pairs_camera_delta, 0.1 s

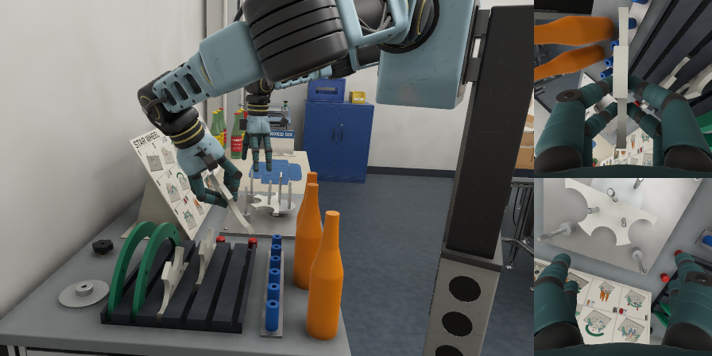R -32 -49 1073, -5 96 29, 31 29 -91, 112, tips 18 -66 131, 19 66 131, -19 66 131, -19 -66 131. L -85 34 730, 38 77 51, -81 54 -21, 3, tips 19 9 130, 19 -10 130, -19 -10 130, -19 9 130. Base. Camera 426, 4 -96 -29

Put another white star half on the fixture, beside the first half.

R: position x=-4 y=-4 z=-28 rotation rx=+0.5 ry=-12.2 rz=-3.8 thumb thumb_x=+0 thumb_y=+0 thumb_z=+1 index index_x=+0 index_y=+0 index_z=+0 middle middle_x=+0 middle_y=+0 middle_z=+0 ring ring_x=+0 ring_y=+0 ring_z=+0 | L: position x=+4 y=-10 z=+32 rotation rx=+7.8 ry=-5.7 rz=-7.9 grip=-3 thumb thumb_x=+0 thumb_y=-23 thumb_z=-13 index index_x=+0 index_y=+36 index_z=-26 middle middle_x=+0 middle_y=+35 middle_z=-25 ring ring_x=+0 ring_y=-34 ring_z=-24 | base forward=+0 left=+0 turn_left=+0.0
